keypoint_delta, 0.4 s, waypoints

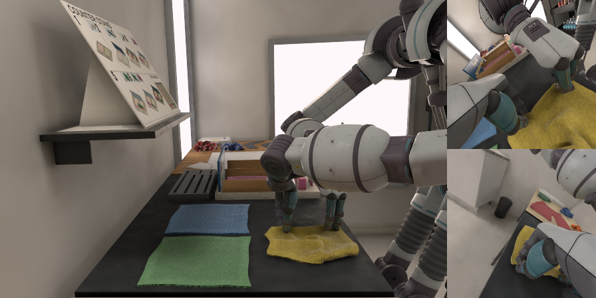R 301 410 969, 0 100 -2, -7 -2 -100, 0, tips 20 47 154, 29 64 155, 5 63 155. L 162 399 958, -1 100 0, -8 0 -100, 1, tips 21 -39 153, 29 -61 154, 6 -60 155. Base. Camera 434, -1 18 98, 100 4 0

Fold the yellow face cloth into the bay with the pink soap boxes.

R500502524500500500500500500t503520493i501484493m501494497 L499500527503500506501500498t502483495i500512495m501505497 B500500500
